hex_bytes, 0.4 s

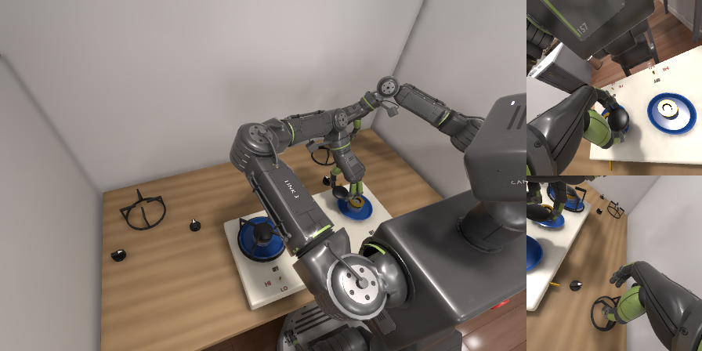R 315 622 754, 0 100 0, -99 0 -12, 47, tips 15 16 125, 24 78 125, 6 78 125, -10 40 66, -21 39 60. L 266 637 516, 0 100 -1, -65 0 76, 43, tips 15 -18 124, 24 -77 126, 6 -76 125, -10 -42 56, -22 -42 51. Base. Camera 799, 3 74 67, 100 -3 0

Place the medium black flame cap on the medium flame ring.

7FE7FB8018008008008258008008008008008008008008008008008008008008005736619347EA7F98B3B44800800800800800800800800800800800800800800800800800800
